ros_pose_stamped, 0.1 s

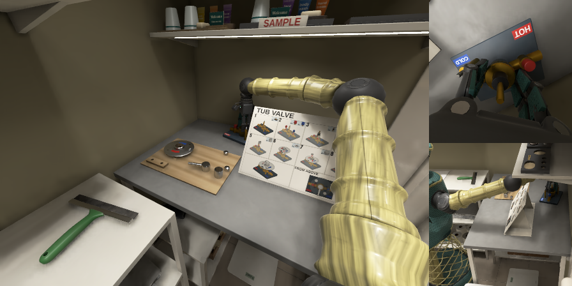R 803 -643 77, 0 0 -100, 92 -38 0, 59. Base. Head -30 31. Camera 128 -47 495, 74 -43 -52, -51 -86 0
pose: {position: {x: 0.8032, y: -0.6432, z: 0.0771}, orientation: {x: -0.832, y: -0.555, z: 0.000, w: 0.000}}
gripper: {position: 0.0594}
base: {forward: 0.0000, left: 0.0000, turn_left: 0.000}
head: {pan: -0.530, tilt: 0.541}

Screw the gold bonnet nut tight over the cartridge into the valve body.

pose: {position: {x: 0.8032, y: -0.6426, z: 0.0772}, orientation: {x: -0.832, y: -0.555, z: 0.000, w: 0.001}}
gripper: {position: 0.0514}
base: {forward: 0.0001, left: 0.0000, turn_left: 0.000}
